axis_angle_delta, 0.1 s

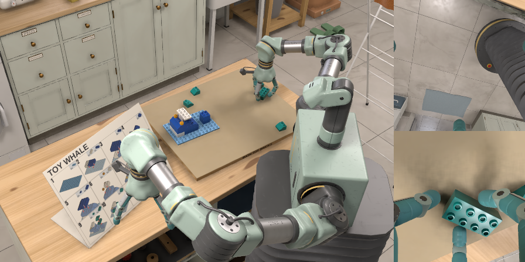R 179 -659 920, 0 0 -100, -43 -90 0, 49, tips 0 -33 147, 28 16 147, -28 17 147. L 508 219 1199, 0 0 -100, 0 -100 0, 142, tips 0 82 147, 71 -41 147, -71 -41 147. Base. Camera 300 1015 2253, 7 -73 -68, -99 -10 1

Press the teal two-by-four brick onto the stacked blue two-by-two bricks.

right position: 0.0 0.0 0.0; rotation: -0.55 -0.55 0.62 0.1; gripper: 5.0; thumb: 0.0 0.0 0.0; index: 0.0 0.0 0.0; middle: 0.0 0.0 0.0
left position: 0.0 0.0 0.0
base: 0.0 0.0 0.0
